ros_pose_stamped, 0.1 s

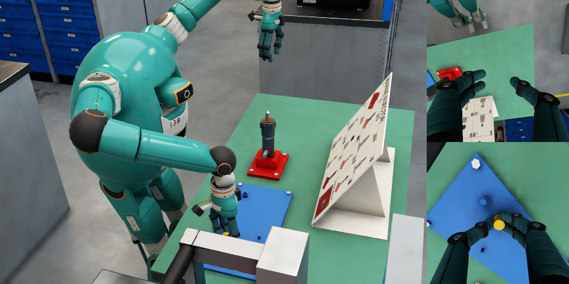R 435 -393 930, 0 -1 -100, -76 64 -1, 10, tips 0 -14 146, 12 12 147, -12 14 147. L 393 232 1156, 0 -1 -100, 25 97 -1, 42, tips 0 30 146, 12 -29 147, -12 -30 147. Base. Camera 787 -1260 1849, -32 76 -56, 94 34 -7
right_pose: {position: {x: 0.4347, y: -0.3928, z: 0.9299}, orientation: {x: 0.422, y: -0.907, z: 0.005, w: 0.003}}
right_gripper: {position: 0.0103}
right_thumb: {thumb_x: 0.0000, thumb_y: -0.0142, thumb_z: 0.1458}
right_index: {index_x: 0.0115, index_y: 0.0121, index_z: 0.1469}
right_middle: {middle_x: -0.0115, middle_y: 0.0142, middle_z: 0.1468}
left_pose: {position: {x: 0.3934, y: 0.2321, z: 1.1555}, orientation: {x: 0.128, y: 0.992, z: -0.003, w: 0.001}}
left_gripper: {position: 0.0422}
left_thumb: {thumb_x: 0.0000, thumb_y: 0.0300, thumb_z: 0.1458}
left_index: {index_x: 0.0115, index_y: -0.0287, index_z: 0.1466}
left_middle: {middle_x: -0.0115, middle_y: -0.0298, middle_z: 0.1471}
base: {forward: 0.0000, left: 0.0000, turn_left: 0.000}

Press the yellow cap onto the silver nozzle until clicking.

right_pose: {position: {x: 0.4347, y: -0.3929, z: 0.9296}, orientation: {x: 0.422, y: -0.907, z: 0.005, w: 0.004}}
right_gripper: {position: 0.0000}
right_thumb: {thumb_x: 0.0000, thumb_y: 0.0095, thumb_z: 0.1332}
right_index: {index_x: 0.0115, index_y: -0.0040, index_z: 0.1389}
right_middle: {middle_x: -0.0115, middle_y: -0.0023, middle_z: 0.1393}
left_pose: {position: {x: 0.3937, y: 0.2322, z: 1.1555}, orientation: {x: 0.128, y: 0.992, z: -0.003, w: 0.001}}
left_thumb: {thumb_x: 0.0000, thumb_y: 0.0300, thumb_z: 0.1459}
left_index: {index_x: 0.0115, index_y: -0.0285, index_z: 0.1466}
left_middle: {middle_x: -0.0115, middle_y: -0.0302, middle_z: 0.1470}
base: {forward: -0.0001, left: -0.0001, turn_left: 0.000}
